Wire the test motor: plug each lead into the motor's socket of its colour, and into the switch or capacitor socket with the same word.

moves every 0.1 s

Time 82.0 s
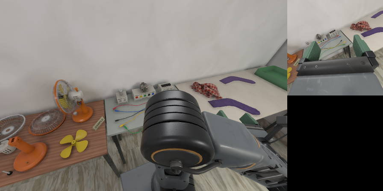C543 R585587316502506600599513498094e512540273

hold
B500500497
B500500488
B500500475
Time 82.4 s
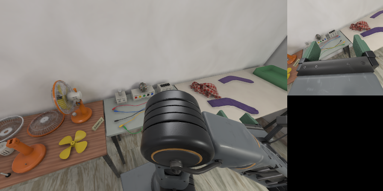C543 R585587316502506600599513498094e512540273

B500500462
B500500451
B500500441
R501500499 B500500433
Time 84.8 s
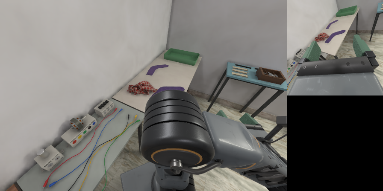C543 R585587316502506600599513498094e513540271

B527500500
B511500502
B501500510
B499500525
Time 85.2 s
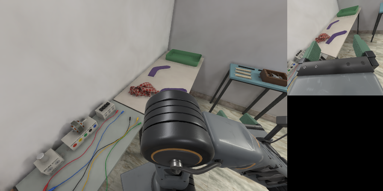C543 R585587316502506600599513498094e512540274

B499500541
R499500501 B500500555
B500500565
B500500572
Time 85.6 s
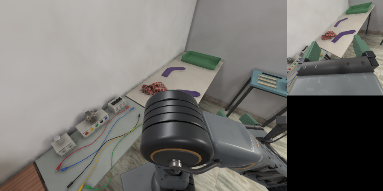C543 R585587316502506600599513498094e512540274

R500500501 B500500575
B500500574
B500500570
B500500562
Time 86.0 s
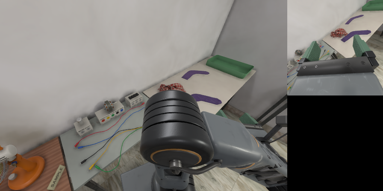C543 R585587316502506600599513498094e512540274

B500500551
B500500537
B500500522
hold
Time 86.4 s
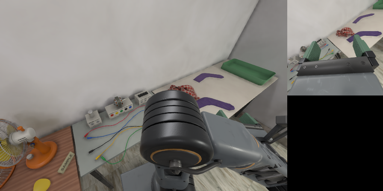C543 R585587316502506600599513498094e512540273

R501500499
hold
hold
hold
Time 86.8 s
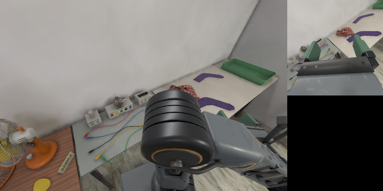C543 R585587316502506600599513498094e512540273

hold
R500503500
R500508500e500508500
R500515500e499517500
R500521500e499522500
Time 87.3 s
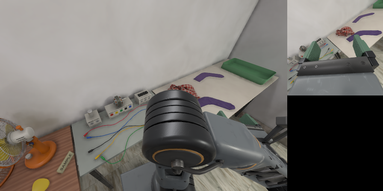C543 R585587316502506600599513498094e513540273

R500526500e503521500
R500526500e503521500
R500523500e501521500
R500521500e499521500
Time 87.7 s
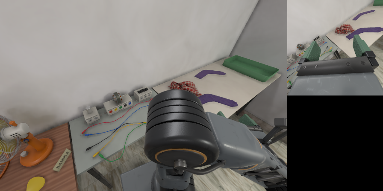C543 R585589316502506600599513498094e514540273

R500520500e499522500
R500522500e500522500
R500522500e500522500
R500522500e500522500
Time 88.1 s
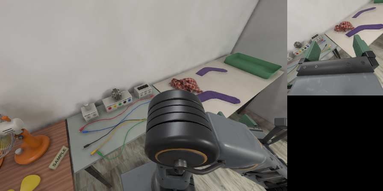C543 R585589316502506600599513498094e514540273

R500521500e500522500
R500521500e499522500
R500520500e499522500
R500517500e496522500
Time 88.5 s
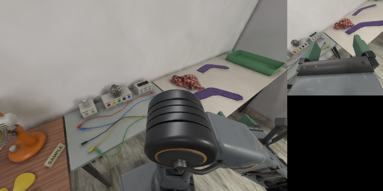C543 R585588316502506600599513498094e513540273

R500511500e496518500
hold
hold
hold
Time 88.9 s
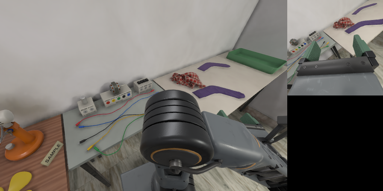C543 R585586316502506600599513498094e512540273

hold
hold
hold
R499501502499499499500
R496503505498497498500
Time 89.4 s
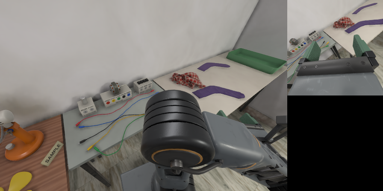C543 R585587316501507600599512499094e512540273

R493506508496494496500
R490508511494491494500
R487511515492488492500
R483514517491486489500
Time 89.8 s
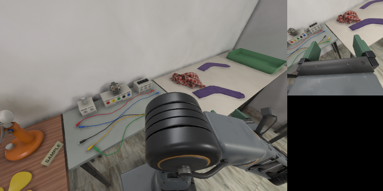C543 R580591322487517598599503512094e513540271

R479516518490483486500
R476517518489479484500
R474519518489476481500
R473520517489473479500
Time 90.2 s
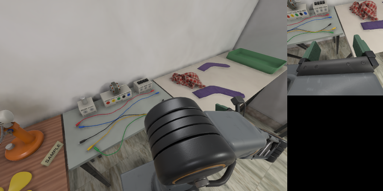C543 R569599329465537586588483543094e514540268

R471521516490471477500
R471521514492468475500
R471520512494465473500
R473519511496462471500
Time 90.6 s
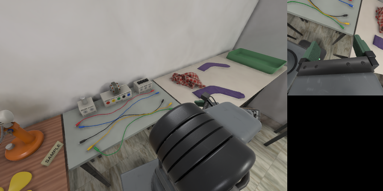C543 R557607335449562559547463580094e518539265

R475518510498461471500
R477516510500459471500
R479513511502458471500
R481510513504457472500
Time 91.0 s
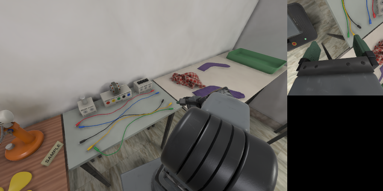C543 R547614339454584529475456587094e522539263

R481508515505457474500
R481505517506458475500
R481502518507459476500
R481499519508460478500
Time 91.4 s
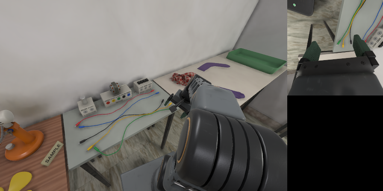C543 R539616346474595515418470548094e525539264

R480497519508462481500
R479496519508465483500
R479494518508468484500
R479494517508471486500
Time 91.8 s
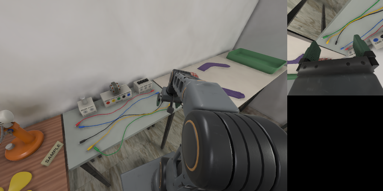C543 R530614354491598517400491498094e528539265

R480494514507475489500
R483495512506479491500
R486495509504484493500
R489496506503489495500
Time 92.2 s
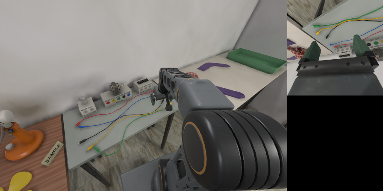C543 R524612358498597523405505470094e529538266

R493498504502493497500
hold
hold
hold
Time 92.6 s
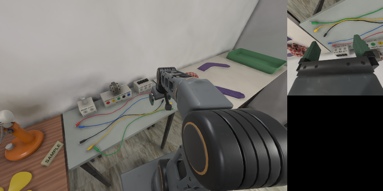C543 R522612359498597525406507466094e529538266

R502501501502504501460
R504503503504508502460
R507505504507514504460
R509508506510520506460
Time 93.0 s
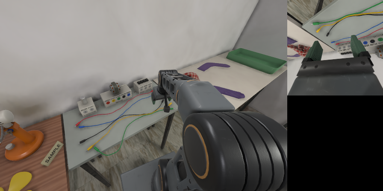C543 R524613360499595532402505481077e529539265

R511510506511524508460
R513511507510526509460
R513511507508527510460
R513512507505527511468
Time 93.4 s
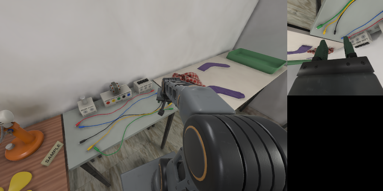C543 R530618363501590544402492519041e528539264

R514512506503528512500
R514513506502528512500
R514513505500528512500
R514513505498528511500
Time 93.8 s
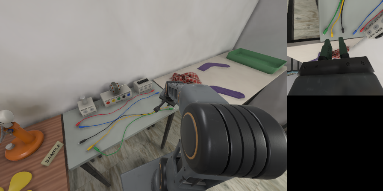C543 R536623366504590544421476556022e528538269

R515513505497529509500
R514513505495528508500
R513511504494526506500
R511509503495522503500
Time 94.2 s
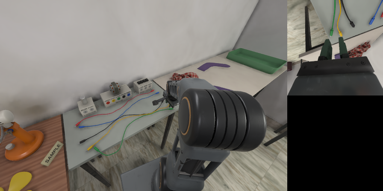C543 R541628367510594534451475584022e529538277

R508507502496516501500
R506506501498510501500
hold
R501501500500501500500
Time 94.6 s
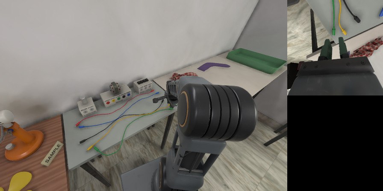C543 R543630368513594530462477590022e530539281

hold
hold
hold
R499503502497500500500
R499507503494500501500
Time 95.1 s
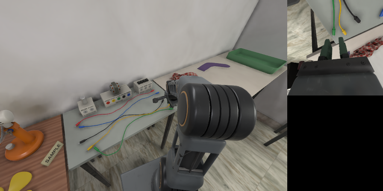C543 R543631368513595529462478590022e530539282

R498514505490500502500
R498518505488500502500
R498520505487500502500
R499519502488501502500
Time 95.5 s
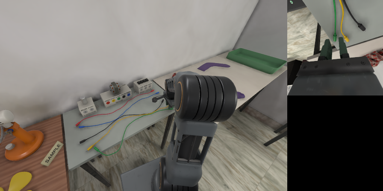C543 R542638370511599513463492592022e531541293

R499517501492501501500
R500515500496500501500
R500512500
R500510500
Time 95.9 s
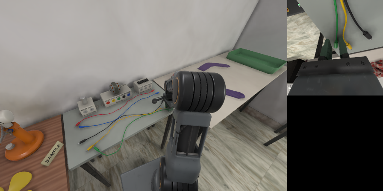C543 R542644370509599505463499593022e531544300

R500506500
hold
R500500500
hold
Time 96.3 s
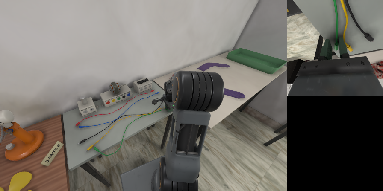C543 R542646370509599505463499593022e532544301

hold
hold
R500500500500500500478
hold
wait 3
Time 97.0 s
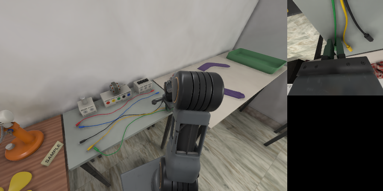C543 R542645370509599505463499593007e532544301

hold
hold
hold
hold
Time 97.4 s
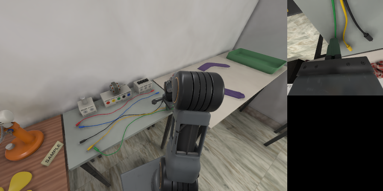C543 R542645370509599505463499593000e531544301

hold
R500499500499500500522
R500497500
R500497500
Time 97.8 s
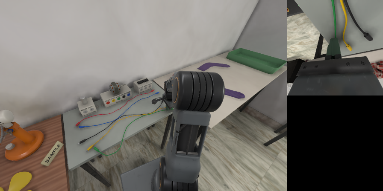C543 R542644370509599504463499593002e531544301

R500497500
hold
hold
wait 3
R503503501
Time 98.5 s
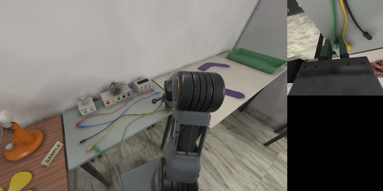C543 R542644370509599504463499593022e531544300

R505506501
R504507501
R502506501
hold
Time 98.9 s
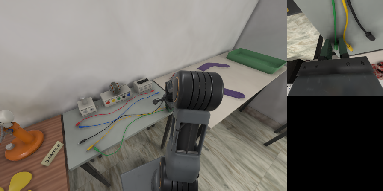C543 R543646371509599504463499593022e532545302

hold
hold
R500500500500500500478
hold
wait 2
